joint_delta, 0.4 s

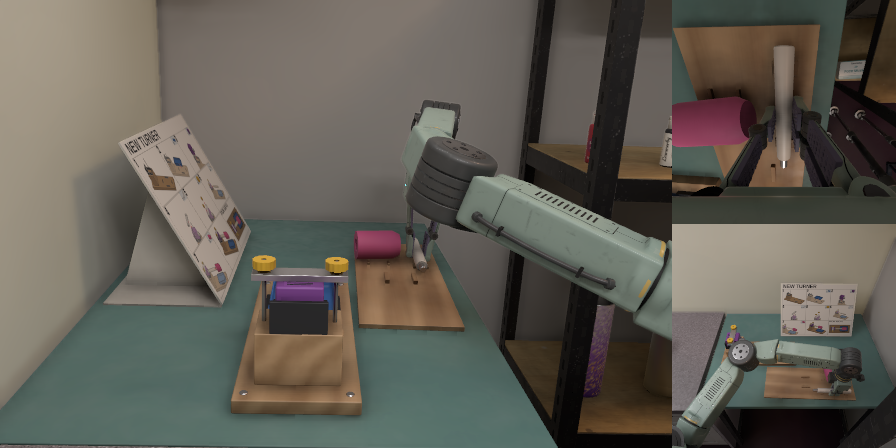R joints 21 108 89 77 78 95 -11, 539 -513 29, 9 0 -100, -99 -5 -9, 19. Torso joints 608. Base. Camera 636 628 392, 5 -96 -27, -100 -6 3

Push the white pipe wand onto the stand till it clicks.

R489523481529493501477489
